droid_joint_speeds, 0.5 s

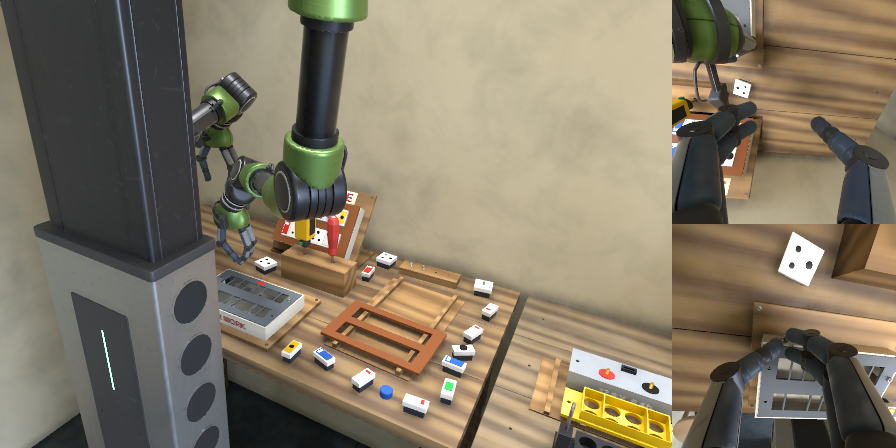R joints -56 3 79 27 -57 120, 308 160 83, 10 -6 -99, 24 -97 9, 1, tips 0 -9 145, 12 11 147, -12 7 146. L joints -5 -12 122 -43 -108 -100, 373 269 251, 0 0 -100, 0 100 0, 60, tips 0 39 146, 12 -38 147, -12 -38 147. Torso joints 825. Base. Camera -527 -574 676, 80 44 -41, 49 -87 3

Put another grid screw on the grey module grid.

[-0.13, -0.04, -0.01, -0.08, 0.18, 0.39, 1.00, 0.000, 0.000, 0.000, 0.000, 0.000, 0.000, 0.000, 0.000, 0.000, 0.00, 0.00, 0.00, 0.00, 0.00, 0.00, 0.52, 0.000, 0.000, 0.000, 0.000, 0.000, 0.000, 0.000, 0.000, 0.000, 0.000, 0.000, 0.000, 0.000]
